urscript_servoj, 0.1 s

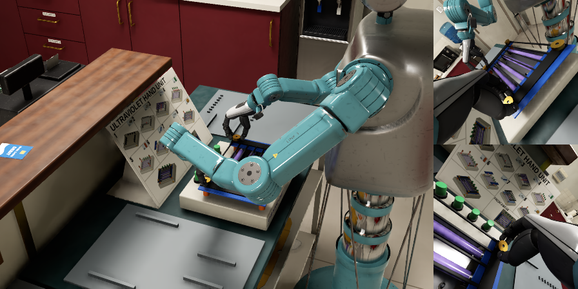R joints 30 9 -50 104 -6 -92 55, 459 -45 115, 0 0 -100, 100 -9 0, 21, tips 11 30 123, 24 65 125, 7 67 125. L joints 47 37 -46 79 88 -82 -77, 459 206 116, 0 1 -100, 19 98 1, 20, tips 23 -31 124, 24 -65 125, 6 -67 124. Torso joints 359. Base. Camera -67 1319 1070, 33 -76 -56, -92 -39 -2
servoj([0.5189, 0.1617, -0.8770, 1.8150, -0.0968, -1.5975, 0.9628]) # right
rq_move(198) # right
set_thumb([0.011, 0.030, 0.123]) # right
set_index([0.024, 0.065, 0.125]) # right
set_middle([0.007, 0.067, 0.125]) # right
servoj([0.8145, 0.6545, -0.8009, 1.3821, 1.5364, -1.4275, -1.3359]) # left
rq_move(202) # left
set_thumb([0.023, -0.031, 0.124]) # left
set_index([0.024, -0.065, 0.125]) # left
set_middle([0.006, -0.067, 0.124]) # left
set_torso([0.359])
set_base([0.000, 0.000, 0.0000])

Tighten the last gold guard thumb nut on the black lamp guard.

servoj([0.5792, 0.3316, -0.8963, 1.8543, 0.2423, -1.3430, 0.6116]) # right
rq_move(194) # right
set_thumb([0.012, 0.029, 0.123]) # right
set_index([0.024, 0.066, 0.125]) # right
set_middle([0.007, 0.068, 0.125]) # right
servoj([0.6671, 0.7583, -0.7340, 1.6156, 1.3837, -1.1676, -0.8471]) # left
rq_move(199) # left
set_thumb([0.020, -0.031, 0.123]) # left
set_index([0.024, -0.067, 0.125]) # left
set_base([0.000, 0.000, -0.0001])
